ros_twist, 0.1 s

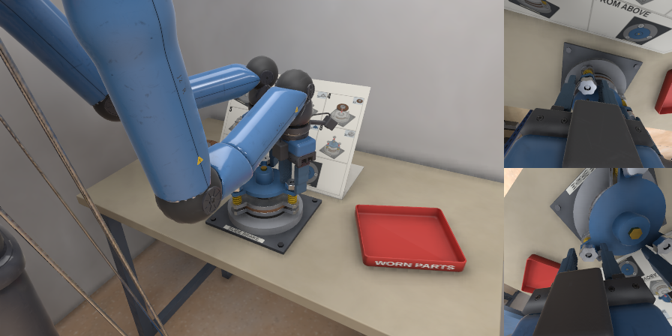R 448 -190 120, 0 0 -100, 33 94 0, 45. L 499 -68 119, 0 0 -100, 18 -98 0, 45. Base. Camera -140 -574 586, 65 56 -52, 63 -77 -4

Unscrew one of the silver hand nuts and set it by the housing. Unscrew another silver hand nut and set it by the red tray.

right_twist: {linear: {x: -0.004, y: -0.002, z: 0.000}, angular: {x: 0.00, y: 0.00, z: -2.15}}
right_gripper: {position: 0.045}
left_twist: {linear: {x: -0.004, y: 0.002, z: 0.002}, angular: {x: 0.00, y: 0.00, z: -2.16}}
left_gripper: {position: 0.045}
cmd_vel: {linear: {x: 0.000, y: 0.000}, angular: {z: 0.00}}
